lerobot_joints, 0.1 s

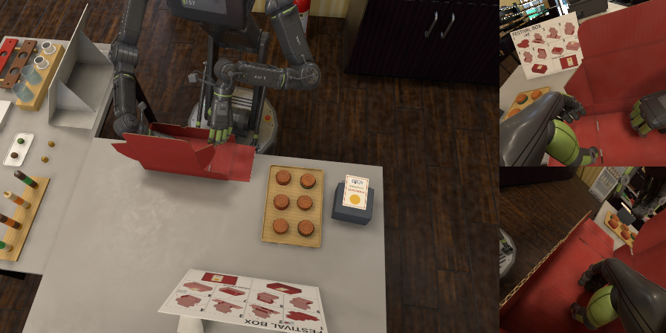R joints 45 11 -41 58 70 -79 -75, 510 -39 797, 1 1 -100, -15 99 1, 32, tips 17 27 123, 21 74 125, 4 73 125, -12 76 122, -27 78 109. L joints 32 34 -45 125 17 -92 84, 462 119 935, 14 -32 -94, -92 -40 0, 57, tips 15 -11 124, 22 -83 125, 4 -82 125, -13 -83 122, -27 -86 109. Torso joints 458. Base. Camera 1043 466 2011, -41 -15 -90, -27 96 -4
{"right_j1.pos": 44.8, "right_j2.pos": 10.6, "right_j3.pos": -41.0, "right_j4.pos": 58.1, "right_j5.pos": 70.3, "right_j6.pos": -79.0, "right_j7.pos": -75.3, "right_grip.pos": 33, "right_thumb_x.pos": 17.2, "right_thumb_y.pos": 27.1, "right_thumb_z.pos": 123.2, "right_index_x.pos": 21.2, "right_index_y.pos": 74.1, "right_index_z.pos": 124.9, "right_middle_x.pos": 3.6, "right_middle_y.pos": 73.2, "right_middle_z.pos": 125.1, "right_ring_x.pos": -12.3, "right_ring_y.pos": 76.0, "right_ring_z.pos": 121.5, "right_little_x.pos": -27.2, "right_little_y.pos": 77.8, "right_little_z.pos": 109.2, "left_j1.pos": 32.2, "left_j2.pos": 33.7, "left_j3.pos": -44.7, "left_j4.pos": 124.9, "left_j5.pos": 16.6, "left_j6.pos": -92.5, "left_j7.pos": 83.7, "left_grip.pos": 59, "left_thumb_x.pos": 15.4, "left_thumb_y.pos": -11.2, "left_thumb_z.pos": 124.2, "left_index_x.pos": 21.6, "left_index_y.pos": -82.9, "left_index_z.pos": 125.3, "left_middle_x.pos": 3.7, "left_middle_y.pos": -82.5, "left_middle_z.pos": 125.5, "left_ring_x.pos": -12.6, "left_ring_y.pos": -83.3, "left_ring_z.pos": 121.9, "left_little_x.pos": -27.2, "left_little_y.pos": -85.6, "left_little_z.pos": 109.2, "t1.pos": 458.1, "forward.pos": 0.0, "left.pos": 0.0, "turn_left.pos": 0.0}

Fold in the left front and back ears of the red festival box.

{"right_j1.pos": 44.3, "right_j2.pos": 10.3, "right_j3.pos": -41.4, "right_j4.pos": 56.1, "right_j5.pos": 69.8, "right_j6.pos": -78.2, "right_j7.pos": -76.5, "right_grip.pos": 31, "right_thumb_x.pos": 18.2, "right_thumb_y.pos": 27.1, "right_thumb_z.pos": 123.2, "right_index_x.pos": 21.0, "right_index_y.pos": 75.2, "right_index_z.pos": 125.1, "right_middle_x.pos": 4.3, "right_middle_y.pos": 69.6, "right_middle_z.pos": 125.3, "right_ring_x.pos": -12.4, "right_ring_y.pos": 75.8, "right_ring_z.pos": 121.5, "right_little_x.pos": -27.2, "right_little_y.pos": 77.6, "right_little_z.pos": 109.3, "left_j1.pos": 33.4, "left_j2.pos": 33.9, "left_j3.pos": -44.1, "left_j4.pos": 119.3, "left_j5.pos": 18.0, "left_j6.pos": -87.0, "left_j7.pos": 80.3, "left_grip.pos": 59, "left_thumb_x.pos": 15.5, "left_thumb_y.pos": -11.0, "left_thumb_z.pos": 124.2, "left_index_x.pos": 21.5, "left_index_y.pos": -82.7, "left_index_z.pos": 125.3, "left_middle_x.pos": 3.7, "left_middle_y.pos": -82.6, "left_middle_z.pos": 125.5, "left_ring_x.pos": -12.6, "left_ring_y.pos": -84.3, "left_ring_z.pos": 121.9, "left_little_x.pos": -27.3, "left_little_y.pos": -85.9, "left_little_z.pos": 109.3, "t1.pos": 457.7, "forward.pos": -0.2, "left.pos": -0.1, "turn_left.pos": 0.0}
